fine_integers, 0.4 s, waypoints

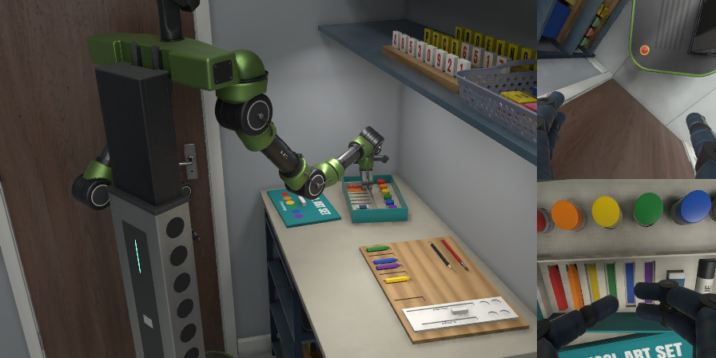R 721 -178 926, 4 3 -100, -69 -72 -5, 15, tips 0 -16 129, 12 15 130, -12 16 131. L 128 222 768, 21 0 -98, -98 0 -21, 126, tips 0 75 145, 12 -74 147, -12 -74 147. Base. Camera -926 -1320 1857, 64 65 -41, 70 -72 -4
72051,-17818,92575,-28736,11463,-411,1462,0,-1607,12928,1152,1546,13041,-1151,1584,13073,12770,22166,76801,-21093,21110,-2254,12610,0,7519,14543,1151,-7408,14653,-1152,-7408,14653,0,0,0

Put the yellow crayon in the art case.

60510,-33450,92735,-30197,9754,167,1536,0,-1604,12947,1152,1524,13054,-1152,1597,13066,12795,22150,76799,-21086,21106,-2232,12610,0,7519,14543,1152,-7410,14652,-1152,-7410,14652,-1,6,0
